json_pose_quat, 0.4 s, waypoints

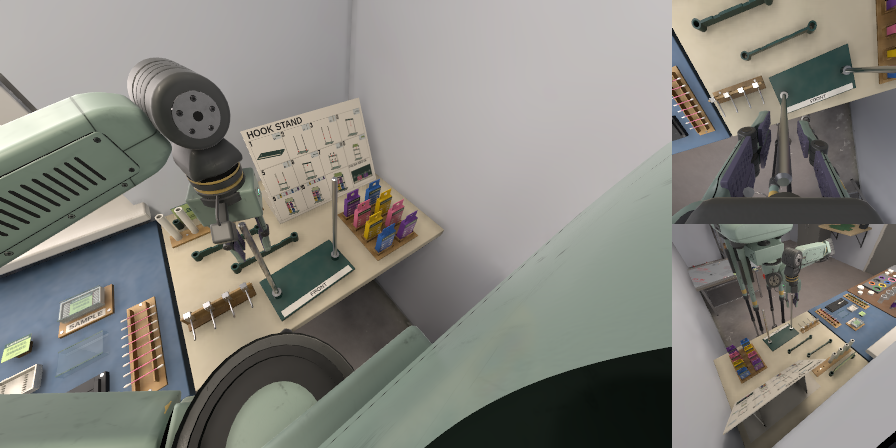R 497 -43 248, 0 0 -100, -32 -95 0, 34. Base. Camera 219 -42 591, 53 -35 -77, -56 -83 0
{"arm": {"position": [0.497, -0.043, 0.248], "rotation": [0.002, -0.986, 0.164, 0.001], "gripper": 0.034}, "base": [0.000, 0.000, 0.000]}

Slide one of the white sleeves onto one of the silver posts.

{"arm": {"rotation": [0.002, -0.986, 0.166, 0.001]}, "base": [-0.042, 0.016, 0.000]}
